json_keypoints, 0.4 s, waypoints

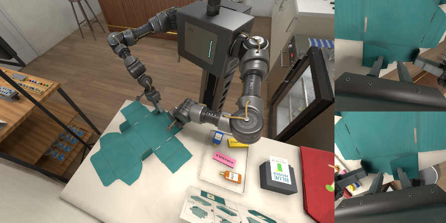R 445 -26 59, 1 47 -88, -2 -88 -47, 40. L 447 98 59, -1 -47 -88, -2 -88 47, 40. Base. Camera 754 509 852, -34 -49 -80, -75 65 -8
{"right": {"points": [444.6, -82.5, 165.0, 445.8, 0.8, 73.6, 444.6, -52.2, 45.1]}, "left": {"points": [447.8, 155.0, 164.8, 446.6, 71.7, 73.4, 447.6, 124.6, 44.9]}, "base": [0.0, 0.0, 0.000]}

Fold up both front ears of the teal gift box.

{"right": {"points": [444.5, -91.1, 226.0, 445.3, -13.0, 130.0, 444.0, -67.6, 104.5]}, "left": {"points": [447.6, 163.4, 226.1, 446.1, 85.5, 130.0, 447.1, 140.0, 104.6]}, "base": [0.1, 0.0, 0.000]}
